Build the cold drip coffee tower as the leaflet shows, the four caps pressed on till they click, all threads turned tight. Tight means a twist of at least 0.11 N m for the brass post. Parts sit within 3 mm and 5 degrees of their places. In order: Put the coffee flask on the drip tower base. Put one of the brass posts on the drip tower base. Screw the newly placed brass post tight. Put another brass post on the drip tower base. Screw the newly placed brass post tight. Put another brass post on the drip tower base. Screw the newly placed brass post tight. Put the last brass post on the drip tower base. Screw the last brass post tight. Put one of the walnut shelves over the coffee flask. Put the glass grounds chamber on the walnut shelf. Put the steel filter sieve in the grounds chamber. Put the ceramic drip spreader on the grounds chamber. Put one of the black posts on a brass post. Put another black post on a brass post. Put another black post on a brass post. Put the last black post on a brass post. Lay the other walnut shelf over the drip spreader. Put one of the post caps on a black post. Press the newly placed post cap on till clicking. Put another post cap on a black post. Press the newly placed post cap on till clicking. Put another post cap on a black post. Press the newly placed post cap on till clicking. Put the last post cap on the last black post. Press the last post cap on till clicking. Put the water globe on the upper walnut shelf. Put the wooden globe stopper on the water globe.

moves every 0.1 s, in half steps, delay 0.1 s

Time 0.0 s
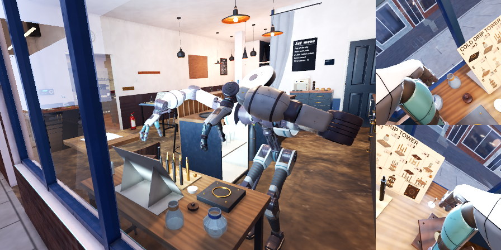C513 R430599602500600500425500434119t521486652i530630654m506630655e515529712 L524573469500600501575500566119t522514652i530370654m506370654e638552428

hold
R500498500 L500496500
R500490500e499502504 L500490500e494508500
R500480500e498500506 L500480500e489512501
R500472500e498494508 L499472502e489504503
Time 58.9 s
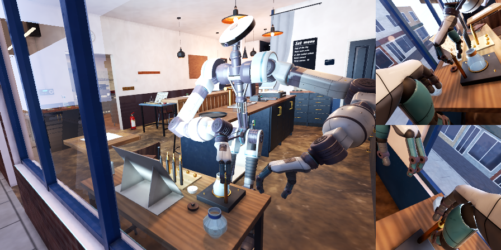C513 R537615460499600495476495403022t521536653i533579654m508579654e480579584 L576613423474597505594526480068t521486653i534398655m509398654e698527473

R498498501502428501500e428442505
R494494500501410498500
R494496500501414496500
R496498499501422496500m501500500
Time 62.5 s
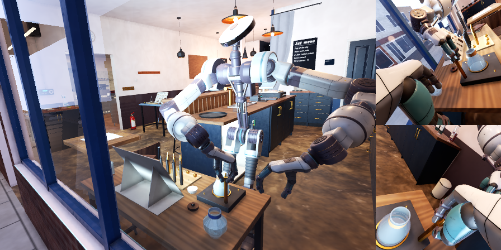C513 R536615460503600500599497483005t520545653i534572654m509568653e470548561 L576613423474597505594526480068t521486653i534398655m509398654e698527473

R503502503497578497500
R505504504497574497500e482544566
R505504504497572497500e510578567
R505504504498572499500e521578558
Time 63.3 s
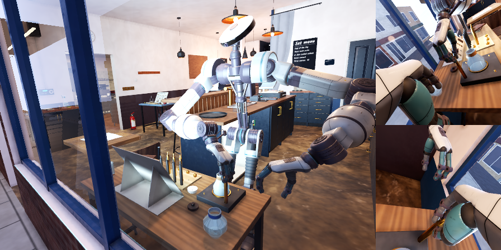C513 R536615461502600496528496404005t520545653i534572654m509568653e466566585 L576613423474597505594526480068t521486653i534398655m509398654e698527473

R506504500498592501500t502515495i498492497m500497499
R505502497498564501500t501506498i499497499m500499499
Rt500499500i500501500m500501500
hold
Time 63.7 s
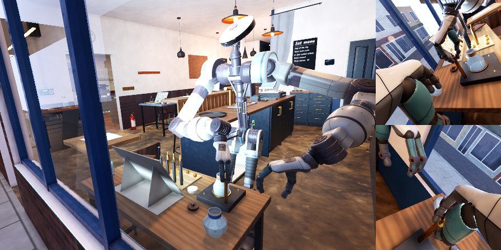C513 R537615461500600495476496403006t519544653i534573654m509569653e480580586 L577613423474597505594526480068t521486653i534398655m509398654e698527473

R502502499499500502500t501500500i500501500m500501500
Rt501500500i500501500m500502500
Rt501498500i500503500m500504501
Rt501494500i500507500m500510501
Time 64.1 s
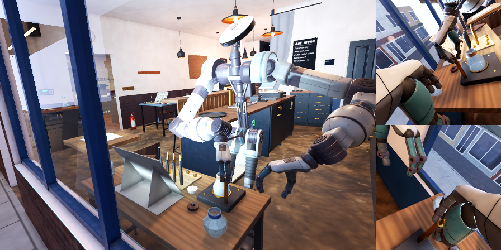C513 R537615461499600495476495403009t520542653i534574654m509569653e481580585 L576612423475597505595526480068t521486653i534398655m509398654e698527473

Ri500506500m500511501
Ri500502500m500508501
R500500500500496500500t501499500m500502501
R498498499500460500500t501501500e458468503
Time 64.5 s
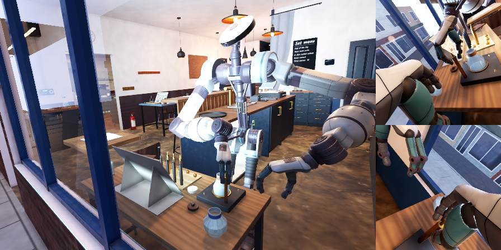C513 R537615460499600495476495403023t521536653i534580654m509580654e481580585 L576613422474597505594526480068t521486653i534398655m509398654e698527473

R498498499502420501500m500498500
R494496500500410500500
R494498500501416496500
R496498499501422496500
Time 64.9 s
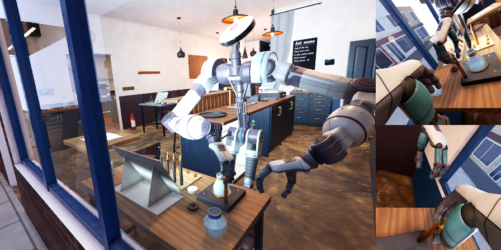C513 R537615461500600496530496405021t521537653i534579654m509579654e469569585 L576612423475597505594526480068t521486653i534398655m509398654e698527473

R497498497501426496500
R499498498501428496500
R499498498501430496500
R499500498501428496500
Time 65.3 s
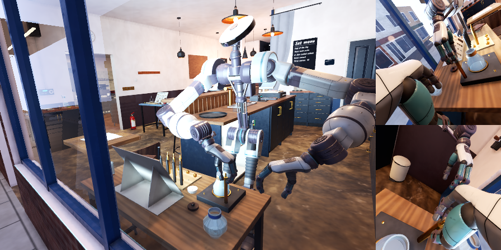C513 R536615460502600496575496435021t521537653i534579654m509579654e462557579 L576613423475597505595526480068t521486653i534398655m509398654e698527473

R499500498502422499500
R501500496502416499500
R503500497502410501500
R501500496502400501500
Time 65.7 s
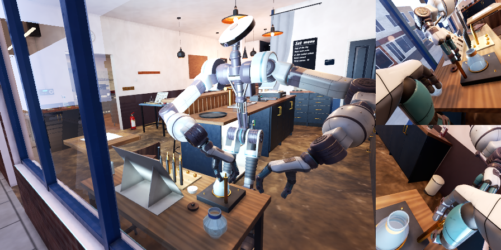C513 R536615460505600499600495497021t521537653i534579654m509579654e471551562 L576613423475597505595526480068t521486653i534398655m509398654e698527473

R501498496504390501500e590448386
R505500497503384503500
R505498497503382505500
R504498499503382505500e608446412
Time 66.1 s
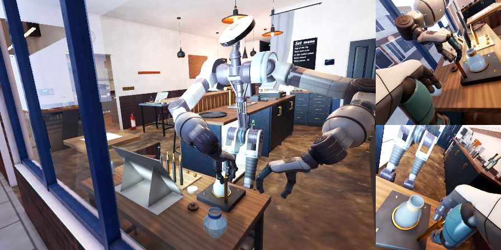C513 R536615460505600501576495565021t521537653i534579654m509579654e486544545 L576613422475597505595526480068t521486653i534398655m509398654e698527473

R504496499503396503500t500503500i500498500m500498500
R502496499503440503500t500505500i500496500m500495500
R500500500503480505500t500505500i500496500
Rt500505500i500495500m500495500
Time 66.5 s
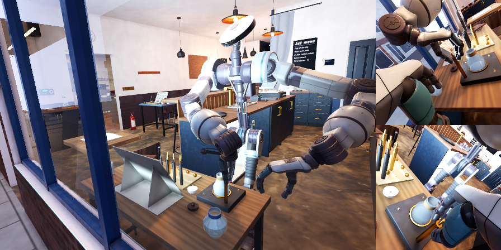C513 R537615460502600505526495596013t521541654i534576654m509575654e503536531 L577613423474597505594526480068t521486653i534398655m509398654e698527473

R498500499499500502500t500500499i500495500m500495500
Rt500499500i500495500m500495500
Rt500503499i499499499m500500499
R500500500t501511497i499498498m500498498
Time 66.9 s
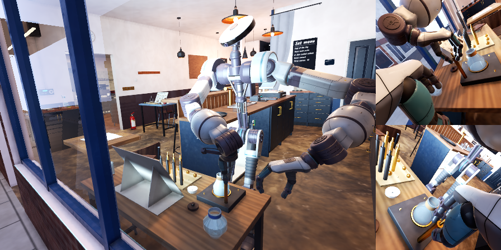C513 R537615460501600505526495596009t521541653i534572655m509571655e503536531 L576613423475597505594526480068t521486653i534398655m509398654e698527473

Rt502518495i498495498m500495497
Rt502514496m500495498
R501500502500514500500t502514496i499493498m499494498
R499502502500558500500t502514496e458516526
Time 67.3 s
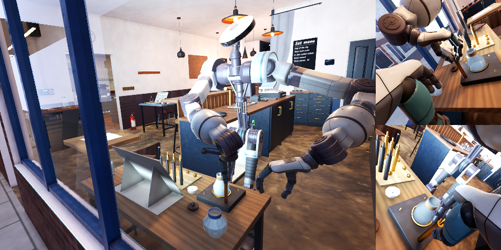C513 R537615459501600505527495596007t521545653i533573654m509571654e503536531 L576613422475597505594526480068t521486653i534398655m509398654e698527473

R498504501500598500500t502516495i499492497m499494497e418516548
R497504503499614498500t502518494i498491497
R498504506499616498500i498492497
R498504506499614496500
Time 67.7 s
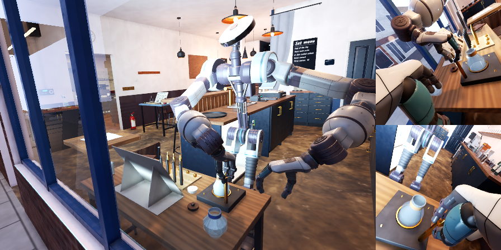C513 R536615460502600503583497556004t520545653i534572654m508569653e488539540 L576613423474597505594526480068t521486653i534398655m509398654e698527473

R501504504497612495500e404544613
R501502504497602495500
R501502502497590497500
R503502503497582497500
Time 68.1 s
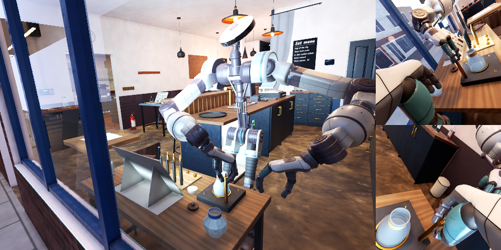C513 R536615460503600500598497480004t520545653i534572654m508569653e469548562 L576612423474597505594526480068t521486653i534398655m509398654e698527473

R504502501497576497500
R506502502497574497500e486550565
R504502501497572497500e510580567
R504502501496572499500
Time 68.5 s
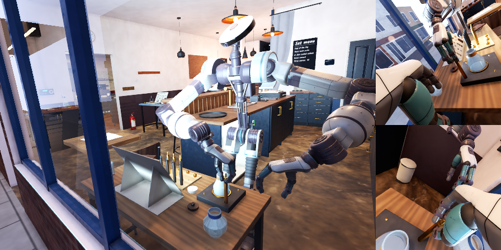C513 R536615461503600498571497430004t519545653i534572654m508569653e462553576 L576613423475597505594526480068t521486653i534398655m509398654e698527473

R504502499498574501500e526562540
R504502499498576501500
R504502499498582501500
R505502497498590501500t505517494i498492497
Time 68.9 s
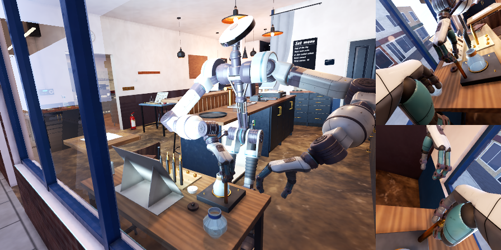C513 R536615461502600497523496403004t519545653i534572654m508569653e467568585 L576612423474597505594526480068t521486653i534398655m509398654e698527473

R503502497498586501500
R503502497497550503500
R503502497499516504500
hold
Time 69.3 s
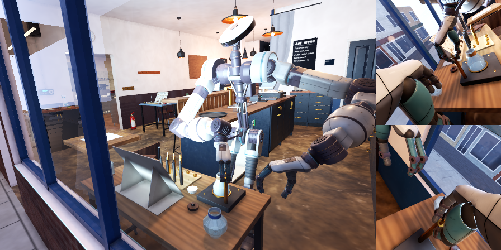C513 R537615461500600495476496403005t520545652i534572654m508569653e481581586 L577612423474597505594526480068t521486653i534398655m509398654e698527473

hold
Rt503512496i499494498m500497499
Rt501503500i500499500m500499500
Rt500499500i500501500m500501500
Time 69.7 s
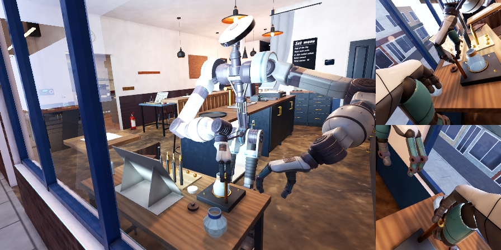C513 R537615461499600496476496403005t519544653i534572654m508569653e482581585 L576612423474597505594526480068t521486653i534398655m509398654e698527473

R501502498
Rt500500499i500501500m500502500
Rt500500499i500502500m500502500
Rt501497500i500504500m500505500
R500500500t501497500i500504500m500506500
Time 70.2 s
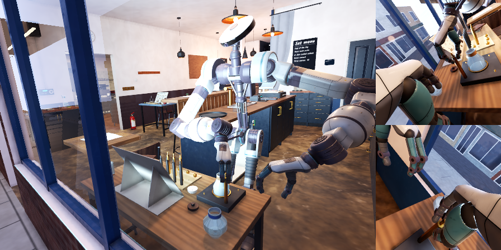C513 R537615461499600496476495403010t519542652i534574654m508571653e482581585 L576613423475597505594526480068t521486653i534398655m509398654e698527473

Rt501497500i500502500m500504500
Rm500502501
R500500500500488500500t501498500i500501500m501502501e483488502
R498498499500448500500m501502501
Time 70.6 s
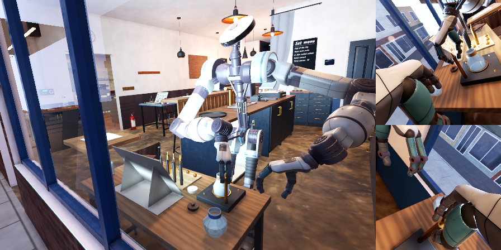C513 R537615461499600496476495403017t520539652i534577654m508576653e482581585 L576613423474597505594526480068t521486653i534398655m509398654e698527473

R496496499500414500500t501499501i500501501
R494496500501410498500i500501501
R496498499501420496500
R499498498501426496500
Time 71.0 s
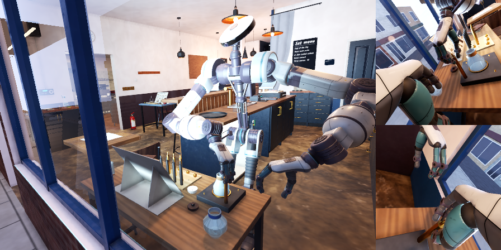C513 R537615461500600496534496406020t521537653i534578655m509578654e466566584 L576612423475597505595526480068t521486653i534398655m509398654e698527473

R497498497501426496500
R497498497501428496500
R497498497501428496500
R499500498501426498500
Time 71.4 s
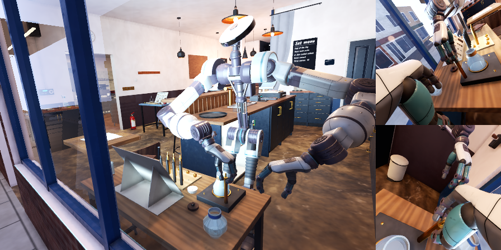C513 R537615461502600497573496432020t521537653i534578655m509578654e463557578 L576613423475597505595526480068t521486653i534398655m509398654e698527473

R501498496502420499500
R501498496502416499500
R501498496502408499500
R501502496502396501500e577456393
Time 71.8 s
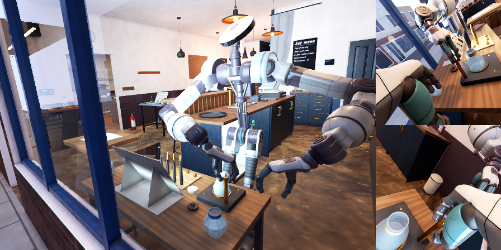C513 R536615460505600498599495485020t521537653i534578655m509578654e469553565 L576612423475597505595526480068t521486653i534398655m509398654e698527473

R504498495501388502500
R504498495503384503500
R505500497503382503500e611444398
R507498498503380505500
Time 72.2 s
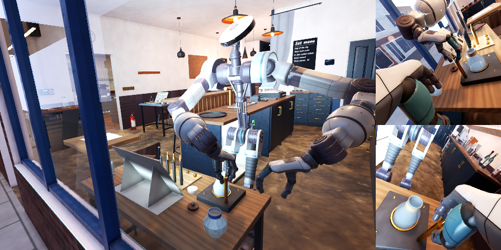C513 R536615460505600501579495561020t521537653i534578655m509578654e488544543 L576613423475597505595526480068t521486653i534398655m509398654e698527473

R504494499503406505500t500504500i500496500m500497501
R502496501503454505500t500506500i500494500m500496501
Ri500494500m500495500
R498500499t500505500i500494500m500494500
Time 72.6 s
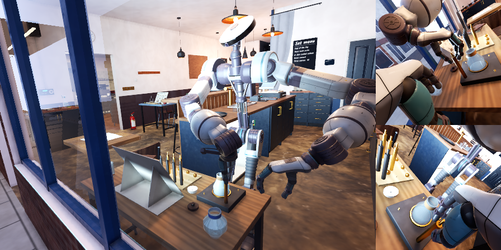C513 R537615460502600504526495596014t521540653i534575655m509576655e502536532 L577613422474597505594526480068t521486653i534398655m509398654e698527473

Rt501500500i500494500m500494500
Ri499498500m500495500
Rt501506498i499496498m500498498
Rt501514496i498493497m500497497
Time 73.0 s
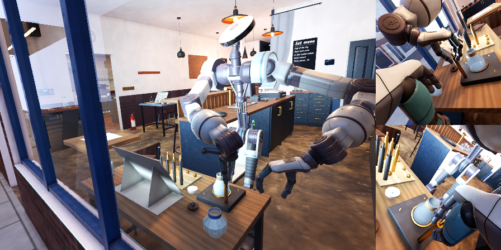C513 R537615460501600505526495597009t521541654i535571656m509570655e503536531 L576613423475597505594526480068t521486653i534398655m509398654e698527473

Rt502521494i498490496m499494496
Rt503521493i498489496m499493496
R500500500500526500500t503519494
R499504502498574499500m500493497e441510531
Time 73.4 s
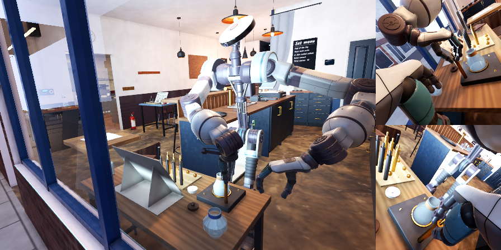C513 R537615459501600505526495597005t520545653i534571655m509570654e503536531 L576613422475597505594526480068t521486653i534398655m509398654e698527473

R497504503498606499500i497489496e404514554
R496504505499614498500
R496504505499614496500
R499504504499614496500
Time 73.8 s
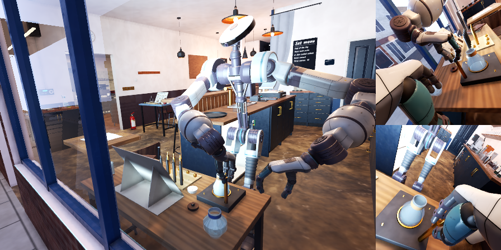C513 R536615460502600503581497559004t520545653i535570655m509568653e487540542 L576613423474597505594526480068t521486653i534398655m509398654e698527473

R499504504497610495500
R501504504497598497500
R501504504497588497500e439520587
R503504505497582497500
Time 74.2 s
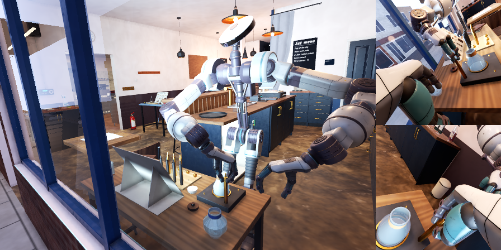C513 R536615460503600500597497475004t520545653i535570655m509568653e465550567 L576612423474597505594526480068t521486653i534398655m509398654e698527473

R503502503497578497500i497489496m500496499e479550575
R503502503497576497500e506584574
R503502503496574499500
R504504501498574501500e519556545
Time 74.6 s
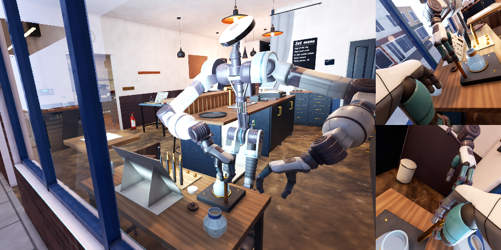C513 R536615460503600498572496430004t520545653i535570655m509568654e463558578 L576613423475597505595526480068t521486653i534398655m509398654e698527473

R504504501498574501500
R506504502498576501500
R506504500498586501500
R504504499499596502500t504516495i497490497
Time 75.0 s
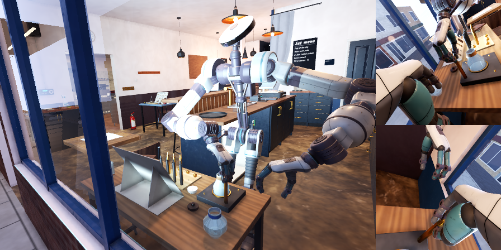C513 R536615461502600496524496403004t520545653i535570655m509568654e470571586 L576612423474597505594526480068t521486653i534398655m509398654e698527473

R504502499499570502500t502507498i499496499m500498499
R502502499499528504500t500499500i500500499m500501500
Ri500501500
R502502499499500502500
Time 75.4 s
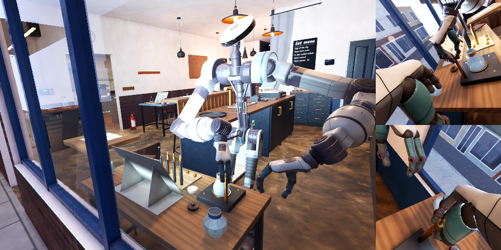C513 R537615461500600496476496403006t520543653i535570655m509569654e482582586 L577613423474597505594526480068t521486653i534398655m509398654e698527473

Rt500500499i500501500m500502500
Rt500499499i500502499m500503500
R502502501t501495499i500507499m500508500
Rt502493500i499507500m500510501
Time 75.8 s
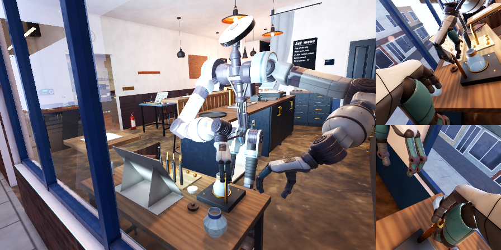C513 R537615460499600496476495403009t519541653i535572655m509571653e483582586 L576613423475597505594526480068t521486653i534398655m509398654e698527473

Rt502495501
R500500500500498500500t501499501m500502501
R500500500500466500500e462472504
R498498499500424500500t500502500
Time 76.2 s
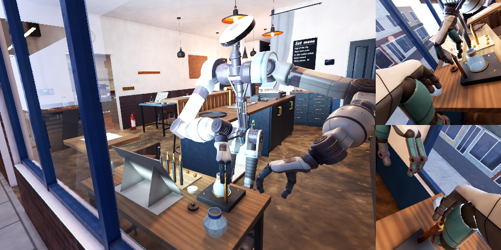C513 R537615460499600495477495403023t521535653i534579655m509580655e483582586 L576613423474597505594526480068t521486653i534398655m509398654e698527473

R494494498500408500500
R494496498501414498500
R496498499501422496500
R498498499501426496500
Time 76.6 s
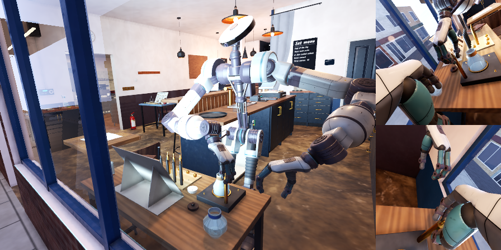C513 R537615461500600496542496409021t521537653i534579655m509579655e465564583 L576613423475597505595526480068t521486653i534398655m509398654e698527473

R499498498501426496500
R499498496501426496500
R497500497503424497500
R499500498502420499500
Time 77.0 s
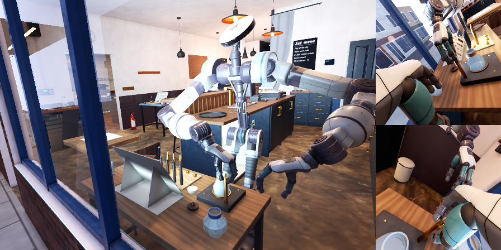C513 R536615461502600497579496439021t521537653i534579655m509579655e464557577 L576613423475597505595526480068t521486653i534398655m509398654e698527473

R501498496502414499500i500499500
R504498495502408499500
R503500497502398501500
R503500497502388501500
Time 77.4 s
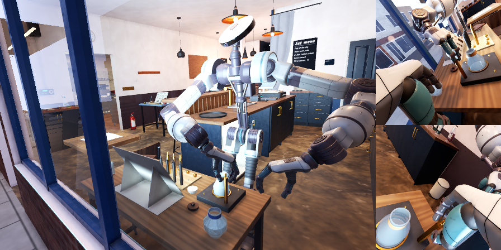C513 R536615460505600499600495498021t521537653i534579655m509579655e472552562 L576613423475597505595526480068t521486653i534398655m509398654e698527473

R504498495503384503500e602440385
R505498495503382503500
R505498497503380505500e605442413
R504496499503398505500t500503500i500497500m500497500
